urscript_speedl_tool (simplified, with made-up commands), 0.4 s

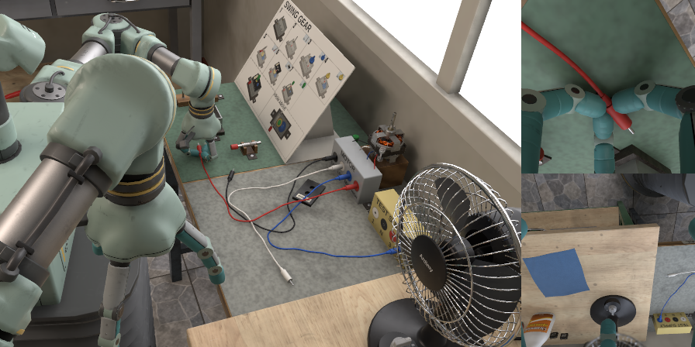R -96 484 370, -1 100 0, 24 0 97, 142, tips 0 -82 147, 71 41 147, -71 41 147. L -95 880 1097, -1 99 11, -99 0 -14, 5, tips 0 13 130, 7 -7 130, -5 -8 130. Camera 881, 4 65 76, 100 -7 0

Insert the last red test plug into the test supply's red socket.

right: speedl(in_tool([0.000, 0.000, 0.000, 0.00, 0.00, 0.00]), a=5)
right: rq_move(0)
right: set_thumb([0.000, 0.000, 0.000])
right: set_index([0.000, 0.000, 0.000])
right: set_middle([0.000, 0.000, 0.000])
left: speedl(in_tool([-0.004, 0.000, -0.040, 0.00, 0.00, 0.00]), a=5)
left: rq_move(251)
left: set_thumb([0.000, 0.011, 0.016])
left: set_index([0.014, -0.008, 0.028])
left: set_middle([-0.017, -0.010, 0.027])
